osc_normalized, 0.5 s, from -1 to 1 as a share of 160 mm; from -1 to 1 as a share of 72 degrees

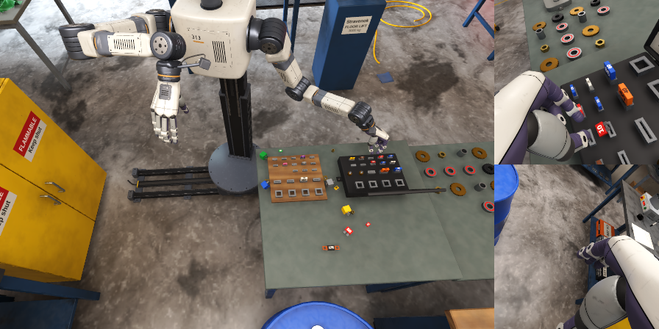R 521 19 1380, 0 0 -100, 100 0 0, 96, tips 15 -12 123, 21 106 124, 4 106 125, -13 107 122, -28 104 102. L 217 738 976, 35 10 -93, 27 -96 0, 4, tips 14 -33 124, 16 -60 126, 6 -44 71, -10 -40 65, -22 -40 57. Base. Camera 977 355 2019, -48 -14 -86, -21 98 -4

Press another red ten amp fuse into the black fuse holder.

[0.000, 0.000, 0.000, 0.000, 0.000, 0.000, -1.00, 0.000, 0.000, 0.000, 0.000, 0.000, 0.000, 0.000, 0.000, 0.000, 0.000, 0.000, 0.000, 0.000, 0.000, 0.000, 0.105, 0.035, -0.132, 0.004, 0.005, 0.001, 0.92, 0.000, 0.000, 0.000, 0.000, 0.000, 0.000, -0.001, 0.000, 0.015, 0.000, 0.000, 0.000, 0.005, 0.006, 0.008, 0.000, 0.000, 0.000]
